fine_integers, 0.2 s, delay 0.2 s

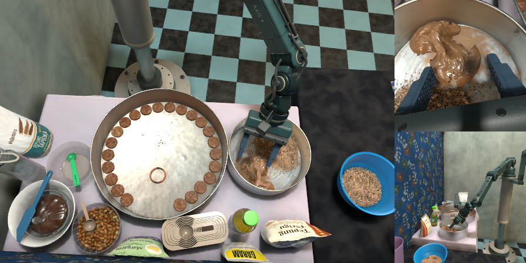R 482 395 542, 57 -17 -80, -29 -96 0, 69. Camera 709 235 1262, -38 0 -93, -5 100 2
48206,39489,54180,28664,-4208,9503,6890

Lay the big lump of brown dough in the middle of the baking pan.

47847,39671,52247,28657,-4380,9351,5388
